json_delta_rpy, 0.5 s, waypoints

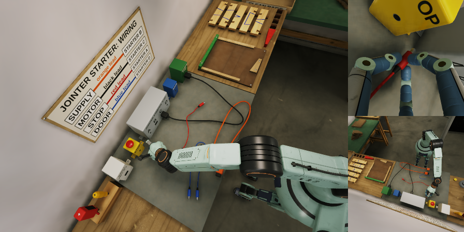R 717 190 45, 66 -16 -73, 14 -93 33, 13, tips 0 -16 147, 10 6 145, -14 8 146. Base. Camera 415 275 908, 29 -31 -91, -87 -48 -11

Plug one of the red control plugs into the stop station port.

{"arm": {"position": {"x": -0.7, "y": 0.3, "z": 12.2}, "rotation": {"roll": -1.3, "pitch": -0.4, "yaw": 0.5}, "grip": 0.00, "thumb": {"thumb_x": 0.0, "thumb_y": 3.2, "thumb_z": -1.4}, "index": {"index_x": 0.4, "index_y": 0.4, "index_z": 0.3}, "middle": {"middle_x": 2.4, "middle_y": -3.3, "middle_z": -1.7}}, "base": {"forward": 0.0, "left": 0.2, "turn_left": 0.0}}
